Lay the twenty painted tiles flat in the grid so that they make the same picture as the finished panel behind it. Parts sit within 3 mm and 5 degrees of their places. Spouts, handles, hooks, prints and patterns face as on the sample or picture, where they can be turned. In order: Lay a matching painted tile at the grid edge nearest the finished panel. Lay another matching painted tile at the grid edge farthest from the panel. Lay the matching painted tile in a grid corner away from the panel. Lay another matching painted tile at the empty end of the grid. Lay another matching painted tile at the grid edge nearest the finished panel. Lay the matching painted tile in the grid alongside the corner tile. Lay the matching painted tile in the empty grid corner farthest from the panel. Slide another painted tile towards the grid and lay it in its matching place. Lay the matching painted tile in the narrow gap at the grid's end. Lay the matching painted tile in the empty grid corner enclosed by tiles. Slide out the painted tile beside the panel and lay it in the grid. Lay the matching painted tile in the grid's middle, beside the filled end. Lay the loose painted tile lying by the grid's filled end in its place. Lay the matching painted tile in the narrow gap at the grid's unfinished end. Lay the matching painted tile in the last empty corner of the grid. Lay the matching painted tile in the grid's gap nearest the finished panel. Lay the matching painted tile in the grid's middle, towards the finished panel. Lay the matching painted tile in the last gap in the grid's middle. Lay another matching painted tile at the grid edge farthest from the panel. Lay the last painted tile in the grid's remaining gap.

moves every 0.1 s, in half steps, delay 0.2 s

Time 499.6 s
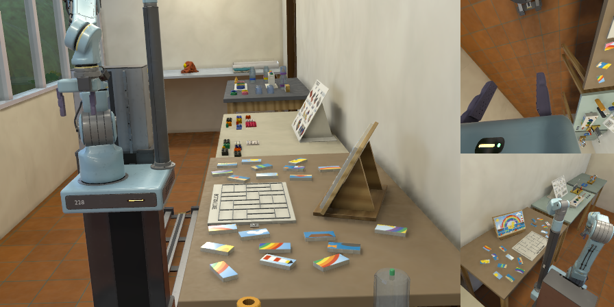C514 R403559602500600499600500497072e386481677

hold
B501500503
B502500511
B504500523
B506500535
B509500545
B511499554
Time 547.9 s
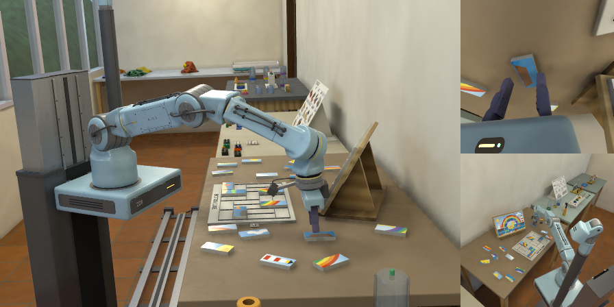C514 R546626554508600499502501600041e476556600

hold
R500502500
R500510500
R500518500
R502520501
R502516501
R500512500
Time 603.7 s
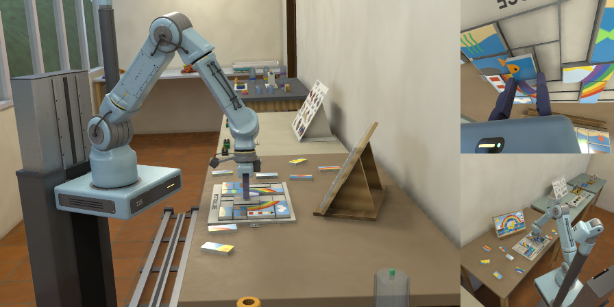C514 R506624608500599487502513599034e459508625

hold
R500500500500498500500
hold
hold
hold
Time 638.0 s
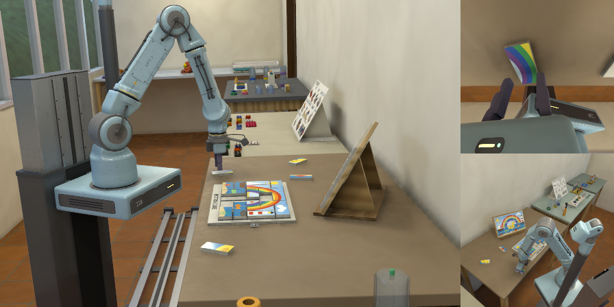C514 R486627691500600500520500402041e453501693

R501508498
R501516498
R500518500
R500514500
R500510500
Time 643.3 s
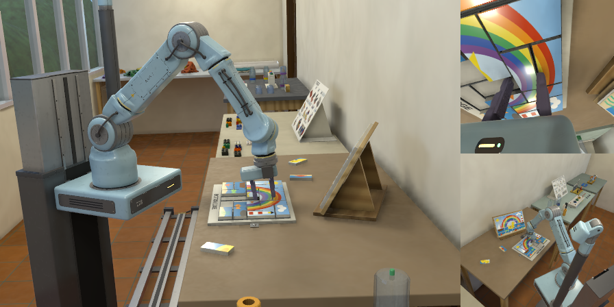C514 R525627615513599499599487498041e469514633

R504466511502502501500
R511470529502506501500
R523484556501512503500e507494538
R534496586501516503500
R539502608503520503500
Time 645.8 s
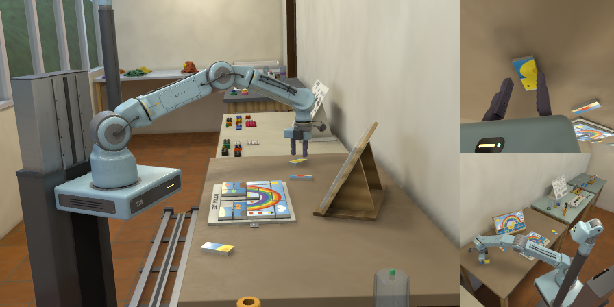C514 R563626722501600500573499431041e487548702

hold
R500508500
R500518500500502500500
R500522500
R501518498
R500512500
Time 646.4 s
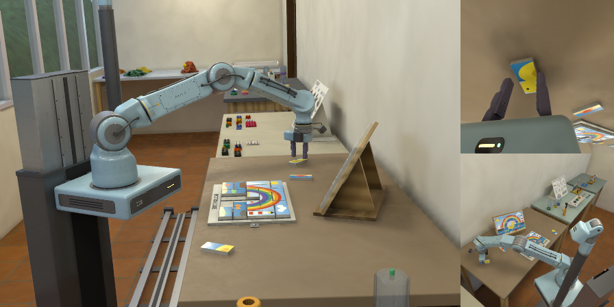C514 R563628722501600500572499431041e488549702

R500506500500500500486
hold
hold
hold
hold
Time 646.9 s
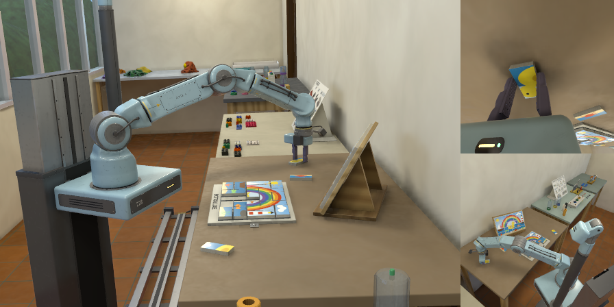C514 R563631722501600500572499431034e488551703

hold
R500498500500500500490
R500488500
R498476499
R497464497500496500500
R494458489500492500500
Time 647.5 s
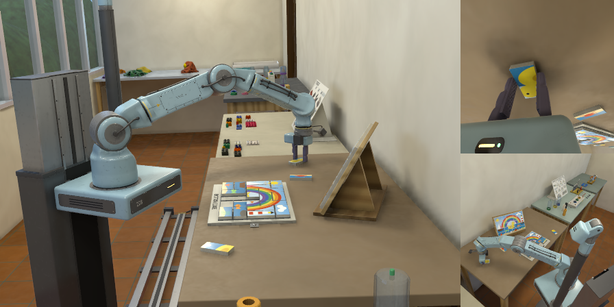C514 R563630722501600500572499431034e488550703

R484460467501480503500
R471470443501464503500
R460484418501448503500
R450494403503436503500
R443500393502430505500
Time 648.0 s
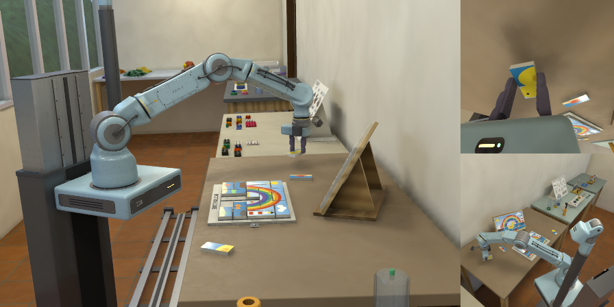C514 R559620714500600500582500443034e485539698

R441500394500430504500e483442416
R440500396500430504500
R441498394500430504500
R438500395499430506500
R436500394498430505500
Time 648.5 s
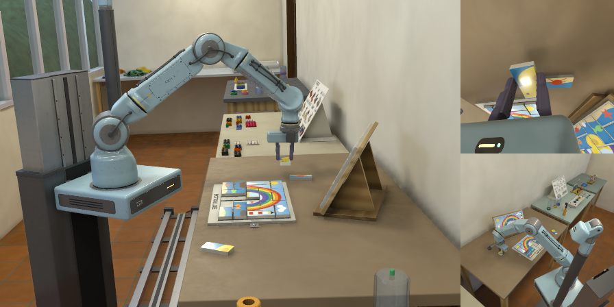C514 R544620686497600500600503504034e480521677

R436500394498430504500
R433500391498430504500
R432500388497430503500
R431500390497430503500
R430500389497428503500
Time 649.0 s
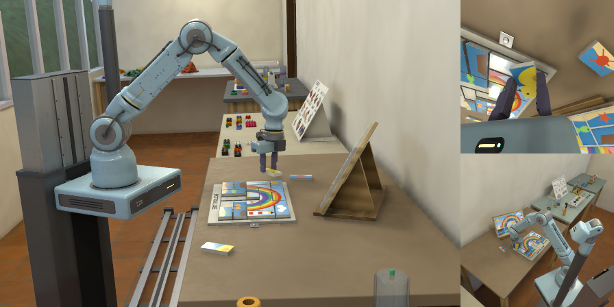C514 R527620657494600496576507565034e473511657

R431502390496430500500
R438508399496438500500
R445510413497446501500
R463514441497464501500
R480514467498480499500
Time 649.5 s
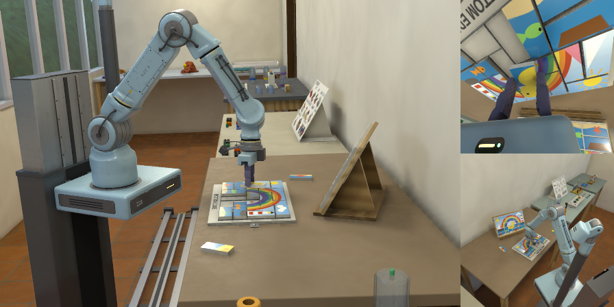C514 R511621629498599489526511596034e462505638

R493512486
R497508497500498500500
R500504500
hold
hold
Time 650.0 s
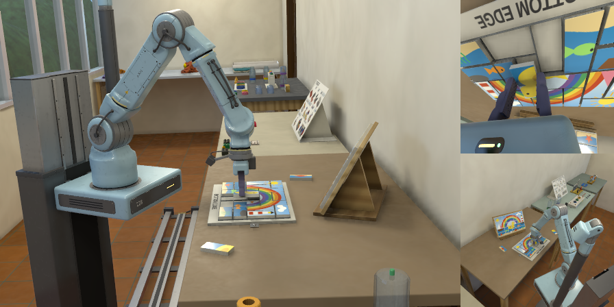C514 R503624618500599488502512599034e459505632

hold
R500506500
R500514500
R502516501
R502514501
R500510500
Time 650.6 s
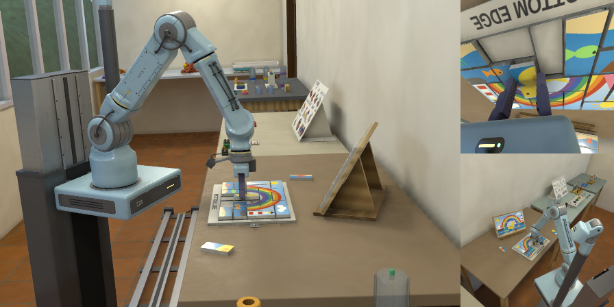C514 R504626618500599488502512599034e461506632

R498508499
hold
R500502500
hold
hold
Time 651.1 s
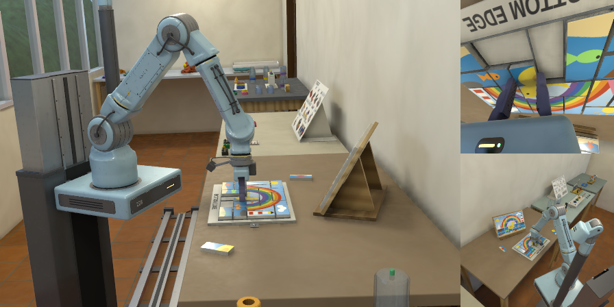C514 R504629618500599488502512599034e463508632

R500502500500500500510
R500502500500500500507
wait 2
R500494500
R501482503
R500470500
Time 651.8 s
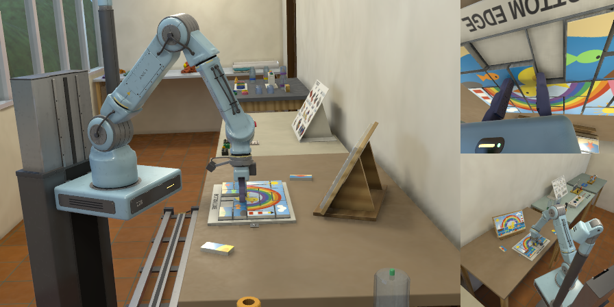C514 R504629618500599488502512599041e463508632

R497466492
R493472473500504500500
R487484446503510499500
R480494418505514498500
R476498397505516498500e466512430
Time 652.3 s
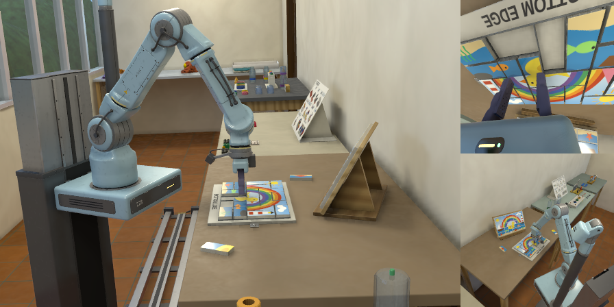C514 R503622615500599487503513599041e458504632

R472500388505518498500e464516424
R471500381505520498500
R470500383505520498500
R471500381505520498500
R471500379505520498500
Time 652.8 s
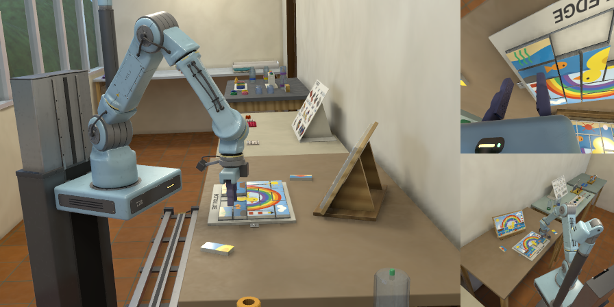C514 R497621591500600492517508598041e449507614

R471500381504520500500
R472506386504520500500
R476514399504518500500
R480518423503514499500
R487520450501508498500
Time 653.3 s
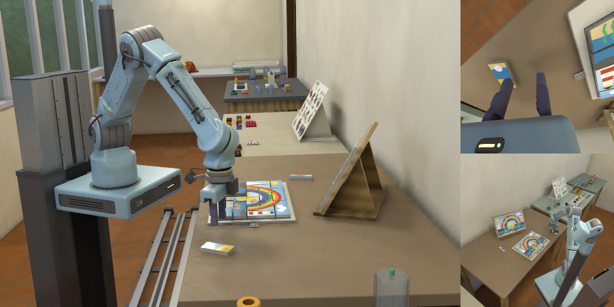C514 R489621555500600498537502593041e442517596

R494518475500504500500
R499514493
R500508500
hold
hold
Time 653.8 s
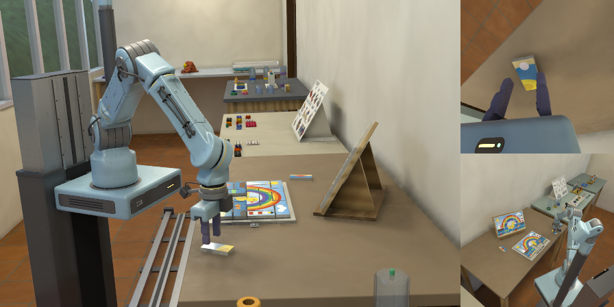C514 R486626543500600499544501590041e441525589

hold
R502510501
R503518499
R503520499
R500518500
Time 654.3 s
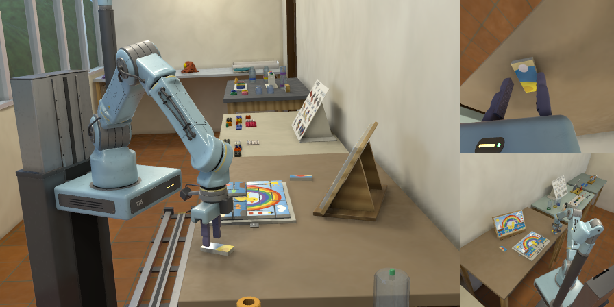C514 R486627543500600499544501590041e441525589

R500512500
R502506501500500500486
hold
hold
hold
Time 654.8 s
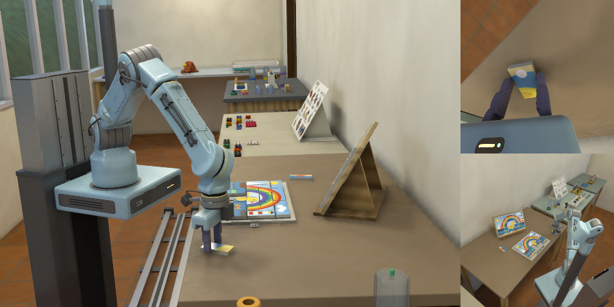C514 R486631543500600499544501590038e442527588

hold
hold
R500498500500500500490
R500490500
R499476502
R500462504
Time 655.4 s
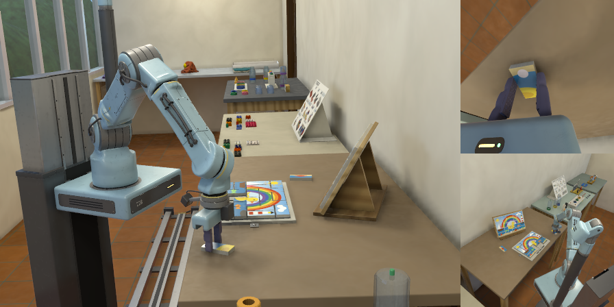C514 R486631543500600499544501590034e442527588

R501456513500498500500
R503460541503494499500
R507470571503488499500
R511484602503484497500e493456539
R514494623505482498500e496458542
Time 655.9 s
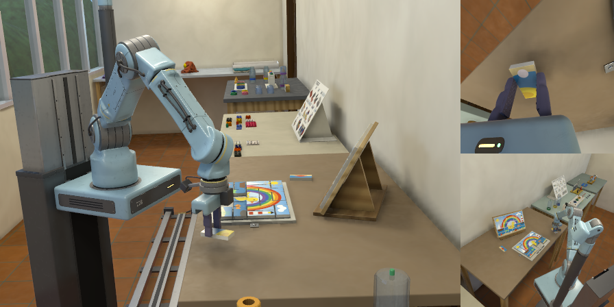C514 R486622547500600500542500591034e440520592

R513498631507480499500
R516498635507480499500
R515498636505480498500
R515498636505480498500
R514500634506480501500
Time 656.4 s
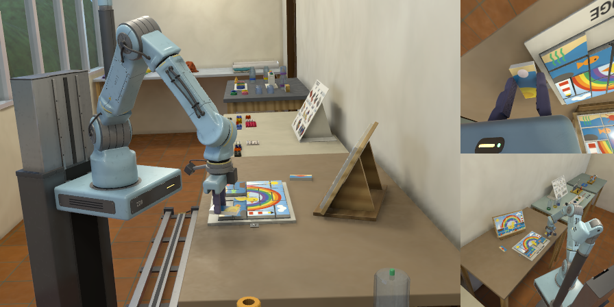C514 R490620580502600505526495596034e440509604

R515502632506480501500
R512506624507480499500
R510510603505484498500
R508514570503490499500
R505514537502494501500
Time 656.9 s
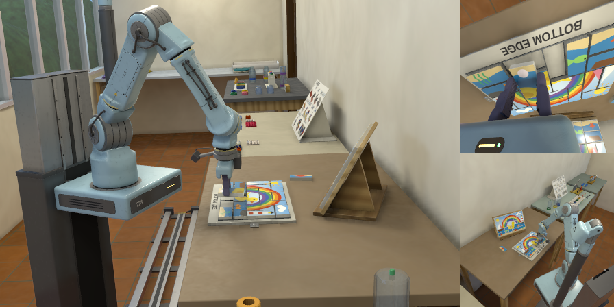C514 R493620613501600509509491599034e446503618

R500512515
R500508504
hold
hold
R501500498
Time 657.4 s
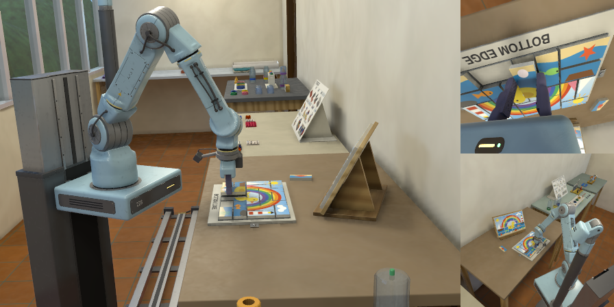C514 R494623627500599512502488599034e450504621

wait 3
R500506500
R500514500500498500500
R500516500
R500514500
R500510500
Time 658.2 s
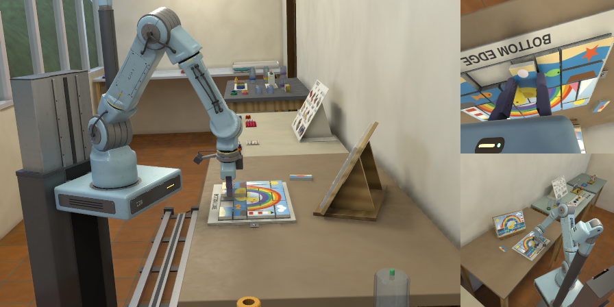C514 R494625627500599512501488599034e451505621

R500508500
hold
R500502500
hold
hold
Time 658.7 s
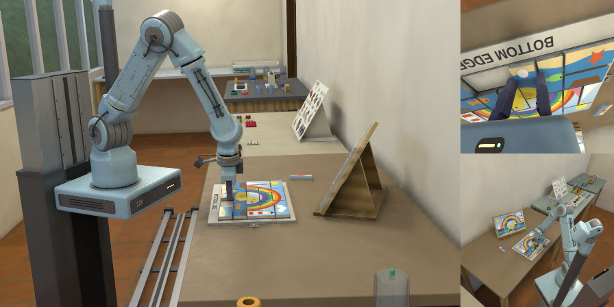C514 R494628627500599512501488599034e453507620

R501502498500500500510
R501502498500500500507
hold
hold
R500494500
R500482500
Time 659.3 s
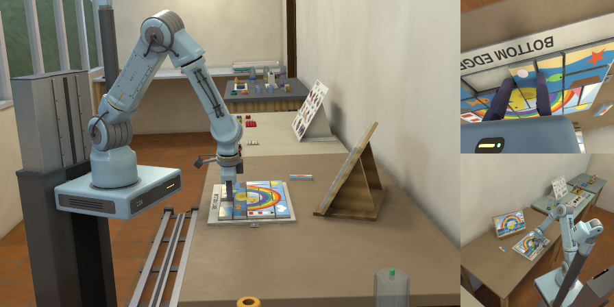C514 R494628627500599512501488599041e453507620

R503470503
R507464508
R521470521500502500500
R543484537497504501500
R563496555496504500500
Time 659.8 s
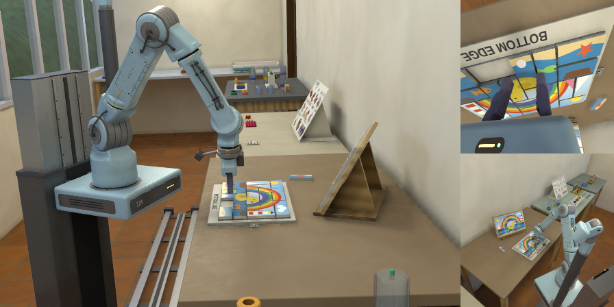C514 R496621628501599511501489599041e450503622

R579500569496504500500
R588500577496506500500
R593502580495506502500e564530553
R593502580493506501500e561534554
R592502579494506499500e559536558
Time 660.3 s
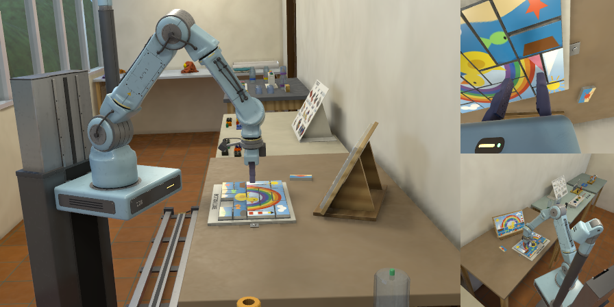C514 R515620646500600508506492600041e461506634

R592502579494506499500
R592504579496506500500
R587508575496506500500
R579514569496506498500
R558520551496504498500
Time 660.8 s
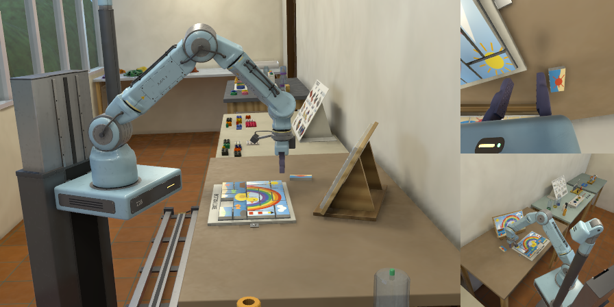C514 R540621668500600502512498599041e477517650

R538522533498502499500
R519520515498502499500
R505514502
R500508500
hold
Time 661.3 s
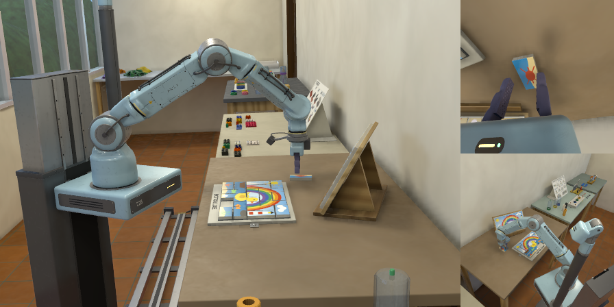C514 R552626678500600499515501599041e486528661

hold
hold
R500508500
R500518500
R500520500
R499516502
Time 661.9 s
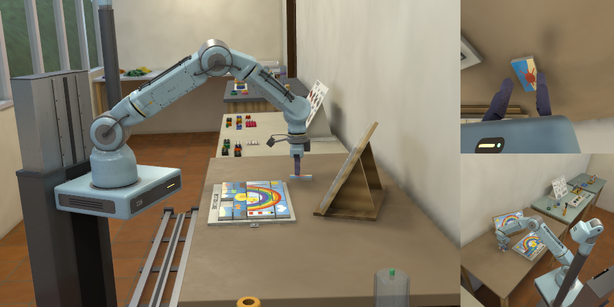C514 R552627678501600499515500599041e487529661

R499510502
R500506500500500500486
hold
hold
hold
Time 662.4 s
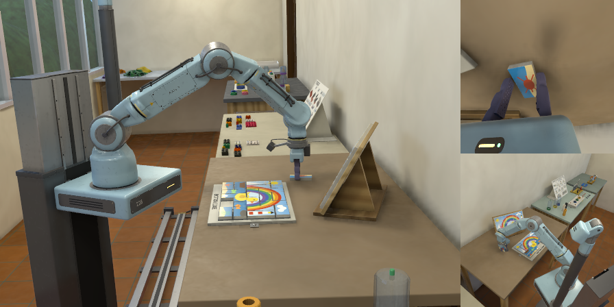C514 R552631678501600499515500599037e488531661

hold
hold
R500498500500500500490
R500490500
R498478499
R495464496500496500500
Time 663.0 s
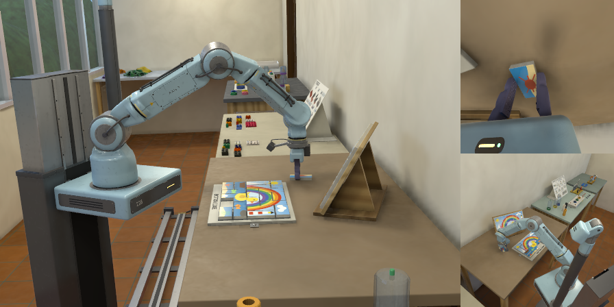C514 R552631678501600500515500599034e488531661

R489456491500492500500
R473462472500480500500
R453472453497466501500
R433484430496450500500
R417494416496440500500
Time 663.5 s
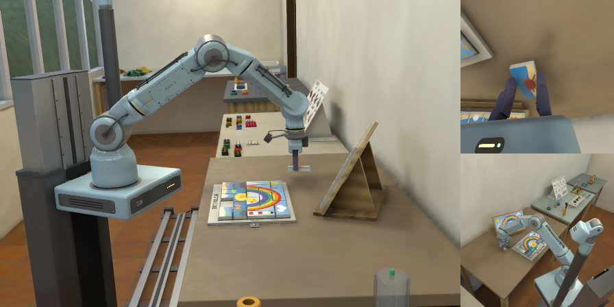C514 R548622675501600499507501600034e484524658

R407500405496434500500
R407500405496434498500
R408500403496432498500
R410500402496434498500e435468426
R409500400497432497500e429472424
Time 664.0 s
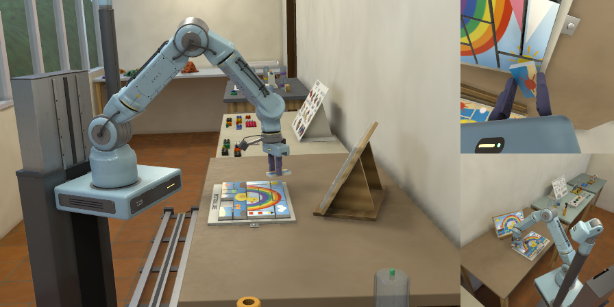C514 R527620652503600496453505588034e470511642

R412500403497434497500e427476429
R414502404497434497500
R419502404498436495500
R425506409498442495500
R433510419500448496500
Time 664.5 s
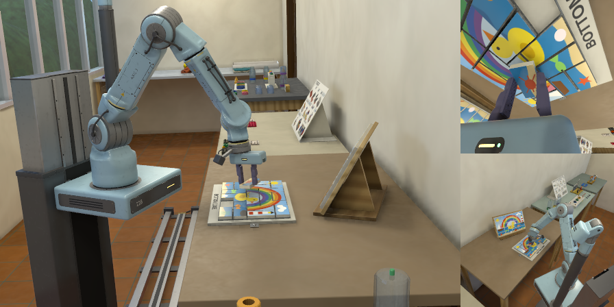C514 R505620628508600496413509548034e451504622

R455516444501462498500
R475516469500480500500
R491514487498490499500
R495508496
hold
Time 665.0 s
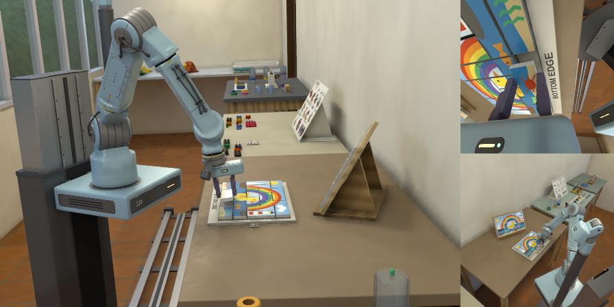C514 R488624607512599499401512504034e436505606

hold
hold
R503506499
R503514499
R501516498
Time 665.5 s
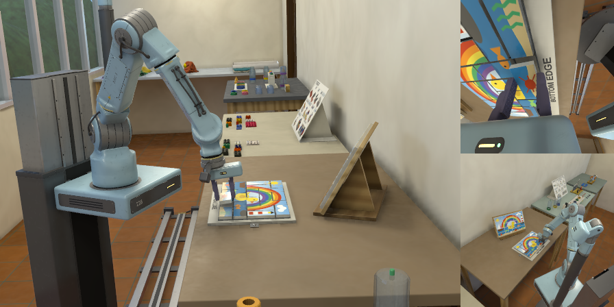C514 R487625606512599499401513502034e437505606

R500514500
R500510500
R500506500
R500504500
hold
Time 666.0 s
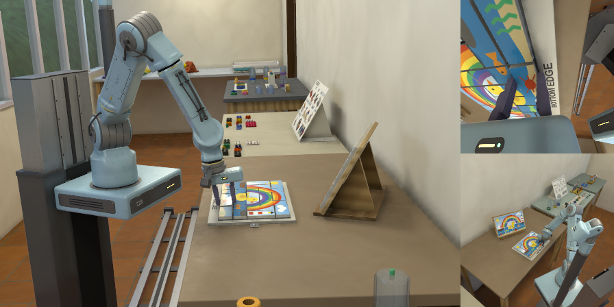C514 R488628606512599499401512502034e440507606

hold
R500502500500500500510
R500502500500500500507
hold
hold
R498496499
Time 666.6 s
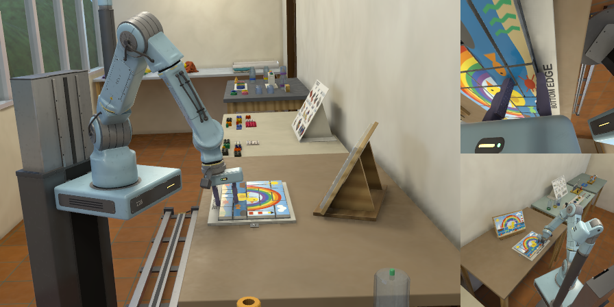C514 R487629606513599499401513502041e440508606

R498490499
R496478500
R494466499
R483458494
R467450490
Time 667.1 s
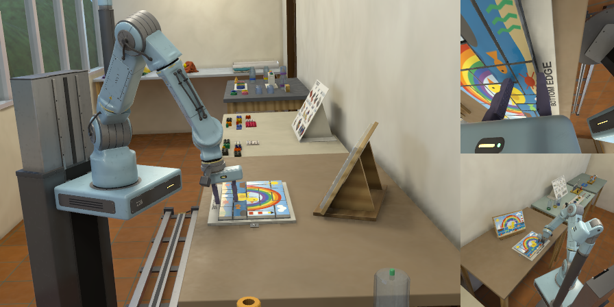C514 R487626606513599499401513502041e438506606

R449446486
R437446484
R438448483
R443454485
R461464489
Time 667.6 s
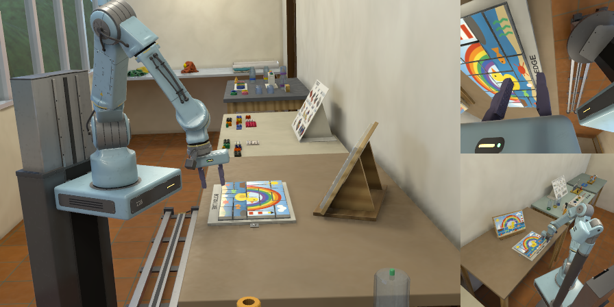C514 R477613603513599499401513502041e420498609

R479476493
R491488496
R498494499
R500498500
hold
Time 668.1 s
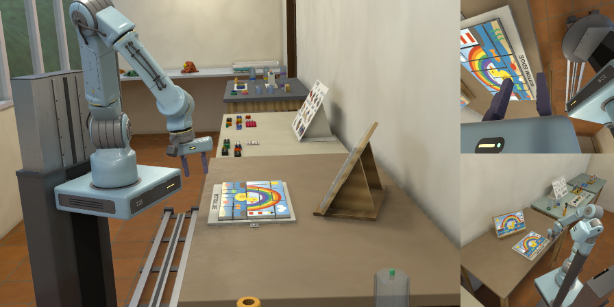C514 R467604600513599499401513502041e408493615

hold
hold
hold
hold
hold
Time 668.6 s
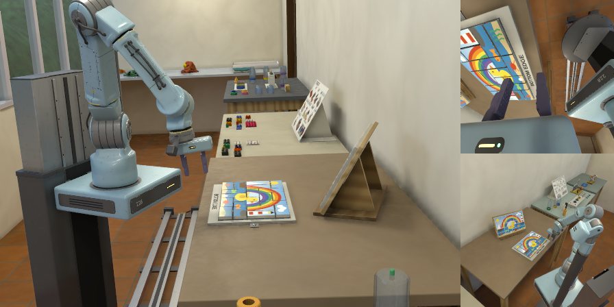C514 R467604600512599499401512502041e408493615

hold
hold
hold
hold
hold
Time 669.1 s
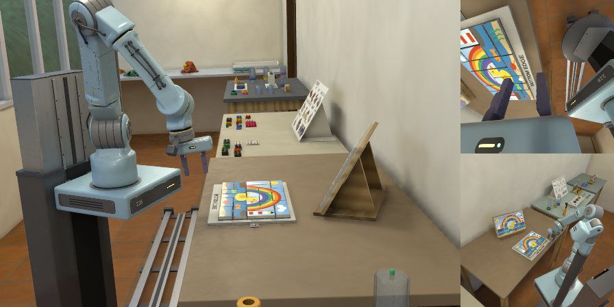C514 R467604600512599499401512502041e408493615

done
